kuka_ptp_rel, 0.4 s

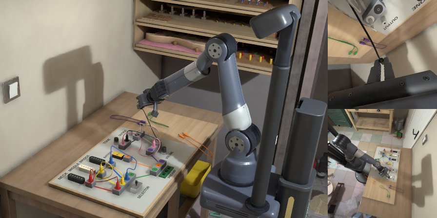R joints 9 27 102 -74 15 -89, 584 -136 171, 66 -36 -66, 52 85 6, 11. Torso joints 508. Base. Camera -272 1505 1035, 37 -82 -43, -90 -43 5

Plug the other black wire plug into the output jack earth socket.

PTP_REL {A1 -1.41, A2 -0.39, A3 -1.35, A4 13.14, A5 4.67, A6 0.47}
GRIP(0.1)
